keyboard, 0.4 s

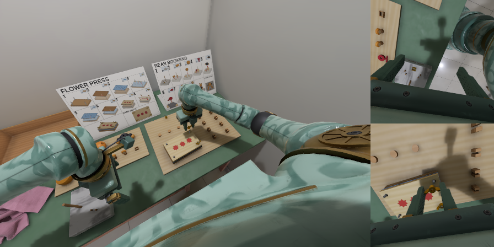R 19 510 376, 1 100 2, 89 -1 46, 31. L -203 408 94, 0 100 0, 55 0 -84, 110. Base. Camera 1441, 0 79 61, 100 0 0

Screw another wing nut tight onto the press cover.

R> d5 f4 s3 q4 x31
